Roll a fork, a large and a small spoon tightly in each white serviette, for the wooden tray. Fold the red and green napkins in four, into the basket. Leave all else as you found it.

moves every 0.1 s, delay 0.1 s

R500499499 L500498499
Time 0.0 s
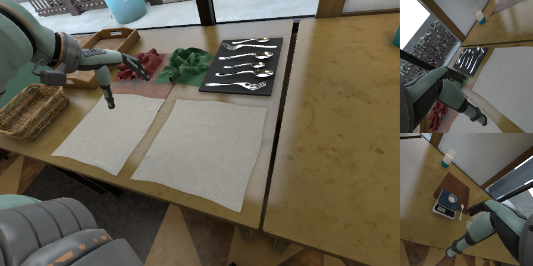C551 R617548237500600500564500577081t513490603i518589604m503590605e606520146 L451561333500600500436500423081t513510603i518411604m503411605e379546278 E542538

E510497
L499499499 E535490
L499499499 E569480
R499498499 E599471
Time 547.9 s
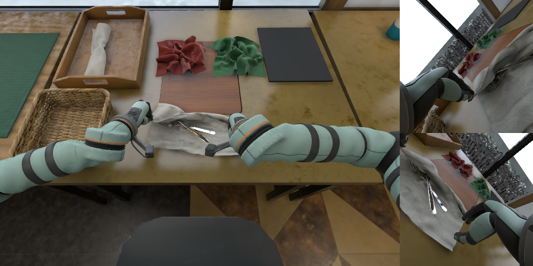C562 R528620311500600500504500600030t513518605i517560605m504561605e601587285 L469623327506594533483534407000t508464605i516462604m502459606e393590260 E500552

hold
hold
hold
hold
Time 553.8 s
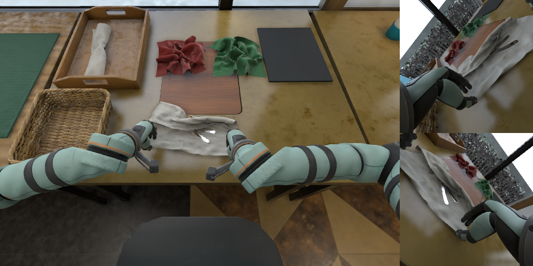C562 R527628304500600504499496600019t513524604i517555606m504555605e602591281 L471628310501600506487507401019t513476604i518445605m503445605e397595260 E500552

R499506498 L501506497500497500500
R500505498500500500500 L502507497500497500500
R500505498 L502506497500497500500
L501503498
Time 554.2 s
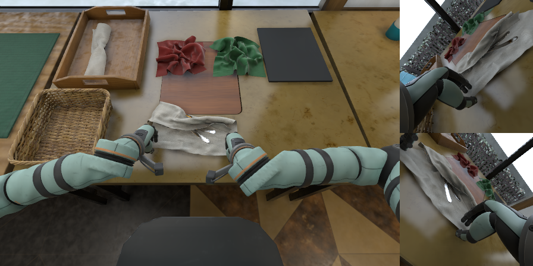C562 R527631303500600505498495600019t513524604i517555606m504555605e602592280 L472631309501600507492507401019t513476604i518445605m503445605e399598258 E500552

R500500499
hold
L500499499
hold
R500499499
R500500499 L500500499
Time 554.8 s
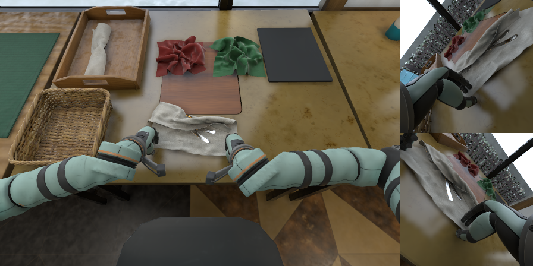C562 R527632303500600505498495600019t513524604i517555606m504555605e602592280 L472632308501600507493507400019t513476604i518445605m503445605e399598258 E500552

R500501499
R500501500
hold
Lt499501501
hold
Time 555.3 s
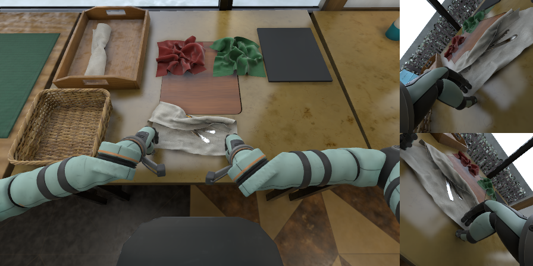C562 R527632303500600505498495600019t513523604i517555606m504555605e602592280 L472632309501600506493507400018t513476605i518445605m503445605e399598258 E500552

hold
Lt499502500
Rt500502501i500497500m500498501 Lt500497500i500503500m500503500
Rt500505500i500494500m500496500 Lt500494500i500505500m500505500
Rt500505500m500495500 Li500505500m500505500
Rt500506500i500494500m500494500 L500501500t500493500i500506500m500505500
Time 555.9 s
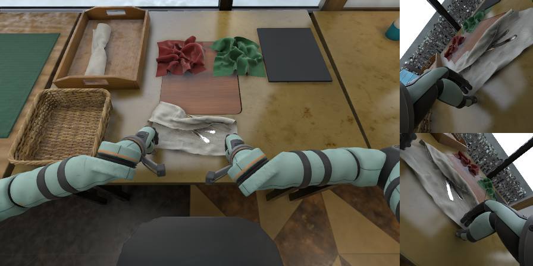C562 R527632304500600505498495600013t513525605i517550606m504551605e602592280 L472632309501600506493506400012t513473605i518449606m503449605e399598258 E500552

Rt500505500i500494500m500495500 Lt500492499i500506500m500505500
Rt500506500i500494500m500495500 Lt500492499i500506500m500505500
Rt500507499i500493499m500494499 Lt500491499i500506500m500506500
R500501500t500507499i500493498m500495499 L500500500i500506499m500506500
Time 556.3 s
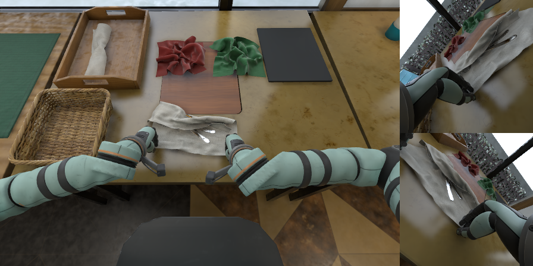C562 R527632304500600505498495600002t513530605i517544606m504545605e602592280 L472632309501600506493506400000t513468605i518456606m503455606e399598258 E500552

Rt500507499m500495500 L500500500t500493499i500506498m500506499
Rm500496500 Lt500493499i500502499m500502499
Rt500503499m500495500 Lt501492498i499504499m500502499
Rt501508498m500498499 Lt501487495i499507497m500503498
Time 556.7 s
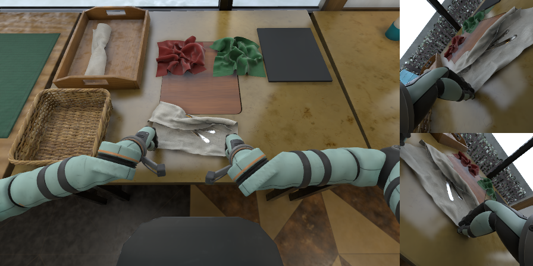C562 R527632304500600505498495600000t512531605i518542605m503541606e602592280 L472632309501600507493507400000t512465606i518457606m503459605e399598258 E500552

Rt501514496i499493498m500497498 Lt502484493i498511495m501504497
R501502499t502518493i499490496m500496497 L500500500m501504498
hold
R501501500t502517494 Li500511496
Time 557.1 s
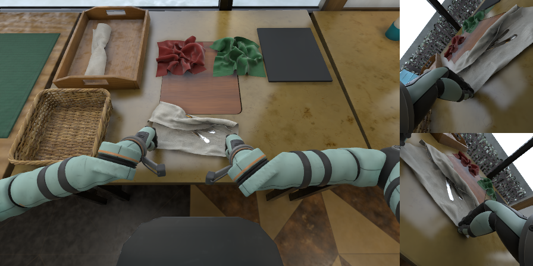C562 R527632303500600505498495600000t513533605i519541605m503540605e602592280 L472632309501600507493507400000t512463604i516457605m504459605e399598258 E500552

Lm500504498
Rt501517494m501497498
Rt502517494i498491496m501496498 Lt502486495
Lm500504498
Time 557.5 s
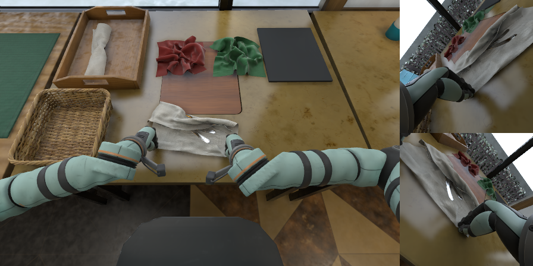C562 R527632304500600505498495600000t512534605i519539605m504540605e603592280 L472632309501600507493507400000t512462604i519459605m504459605e399598258 E500552

hold
Lt502486495m500505498
hold
R500497500 L500497500t502486495i497510496
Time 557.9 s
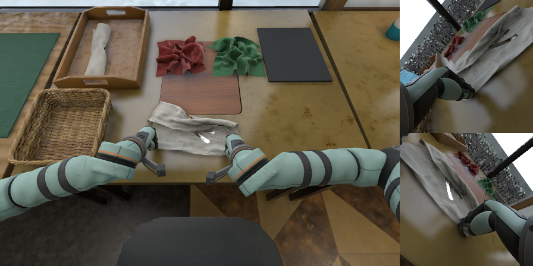C562 R527632303500600505498495600000t513537604i519537604m504540605e602592280 L472632309501600507493507400000t512462605i519459605m503460605e399598258 E500552

R500494501499500500500 L500493501498500501500t502485495
R500491501498500500500 L500490502497500501500
R500490501498500500500 L500490502497500501500t503484494i498511495m501506498
R500491501498500500500 L500490502498500500500
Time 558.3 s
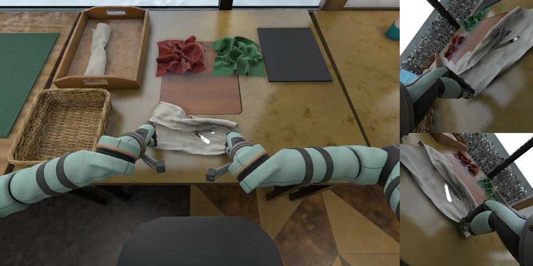C562 R527630304500600502498498600000t512539603i520538604m503542606e602591280 L472629309500600503493503400000t511462605i518459605m502460605e400597260 E500552

R500491501498500500500 L501491501498500500500t502499500i500501500m501499500
R500493500 L500494501498500501500t502502500i501500500m502498500
L500497500
L500498499
